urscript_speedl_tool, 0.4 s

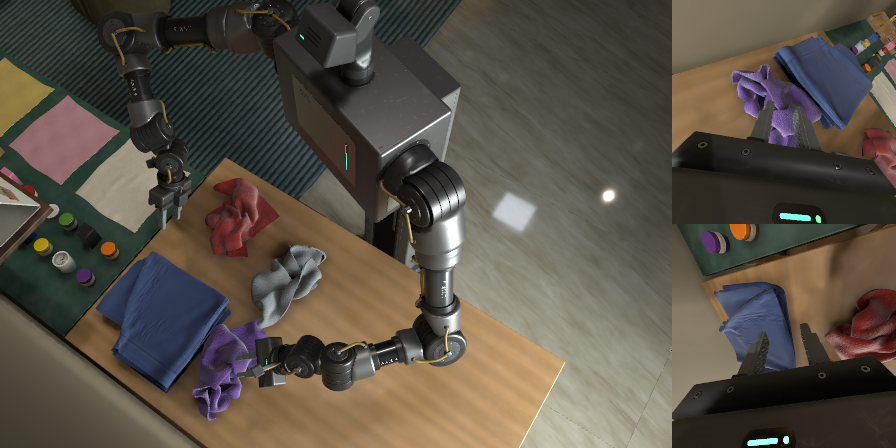R -484 1511 793, -23 91 -36, 50 42 76, 45. L -267 1542 404, -79 61 6, -11 -24 97, 28. Base. Camera 2482, -2 89 46, 100 3 0

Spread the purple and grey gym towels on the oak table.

speedl(in_tool([0.000, 0.000, 0.000, 0.00, 0.00, 0.00]), a=5) # right
rq_move(151) # right
speedl(in_tool([-0.004, -0.037, 0.029, -0.20, -0.01, -0.61]), a=5) # left
rq_move(191) # left
set_base([0.000, 0.000, 0.000])
